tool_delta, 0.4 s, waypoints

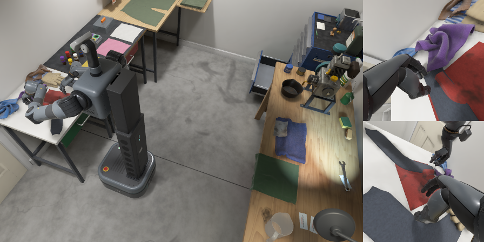R -794 1486 1349, -1 100 -2, -89 -2 -46, 58, tips 17 10 124, 27 84 124, 6 85 124, -16 84 121. L -1020 1482 1212, 11 99 -9, 95 -13 -29, 30, tips 17 -24 123, 26 -70 124, 6 -70 125, -15 -70 121. Base. Camera 1531, 5 80 59, 100 -6 0

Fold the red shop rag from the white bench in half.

R470549498498499554506t500497500i500503500m500503500r500503500 L489502506500500500501t500500500i500500500m500500500r500500500 B500500500
